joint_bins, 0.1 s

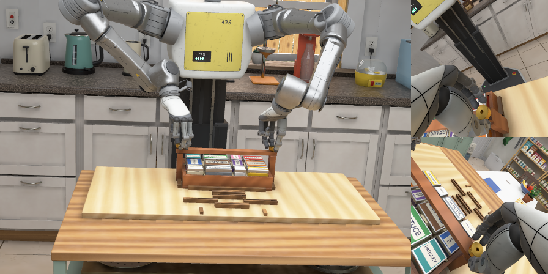R joints 92 64 -127 133 13 -49 111, 537 -176 139, 0 -1 -100, 96 28 0, 29, tips 15 28 134, 26 73 136, 7 73 135, -11 44 71. L joints 95 36 -124 70 -30 77 38, 569 117 140, 0 1 -100, 97 23 1, 28, tips 15 -29 134, 26 -73 135, 7 -73 135, -11 -43 71. Torso joints 829. Base. Camera 2473 -485 715, -94 19 -27, 18 98 5

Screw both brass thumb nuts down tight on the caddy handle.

133 130 121 117 123 166 101 72 128 128 128 128 128 128 128 128 128 128 128 128 128 139 127 143 139 102 153 69 128 128 128 128 128 128 128 128 128 128 128 128 128 128 128 128
